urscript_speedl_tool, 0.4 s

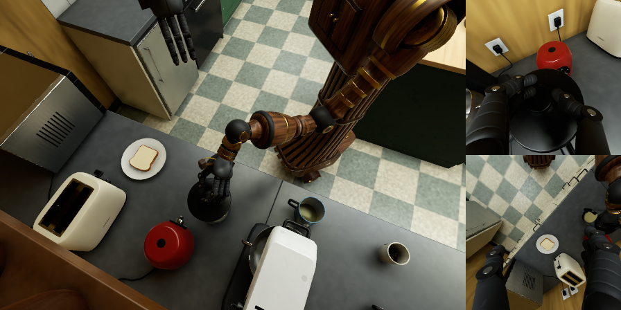R -179 438 556, 0 100 0, 35 0 -94, 126, tips 0 -75 145, 23 74 147, 0 74 147, -23 74 147. L -131 735 196, -48 57 -67, -64 30 71, 25, tips 0 23 144, 23 -19 145, 0 -20 146, -23 -35 148. Camera 974, -5 91 42, 100 6 0

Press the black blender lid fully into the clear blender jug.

speedl(in_tool([-0.006, 0.005, 0.001, 0.00, 0.01, 0.00]), a=5) # right
rq_move(0) # right
set_thumb([0.000, 0.000, 0.000]) # right
set_index([0.000, 0.000, 0.000]) # right
set_middle([0.000, 0.000, 0.000]) # right
set_ring([0.000, 0.000, 0.000]) # right
speedl(in_tool([0.022, -0.008, -0.018, 0.00, 0.00, 0.00]), a=5) # left
rq_move(234) # left
set_thumb([0.000, 0.018, 0.007]) # left
set_index([0.000, 0.000, 0.000]) # left
set_middle([0.000, 0.000, 0.000]) # left
set_ring([0.000, -0.034, 0.008]) # left
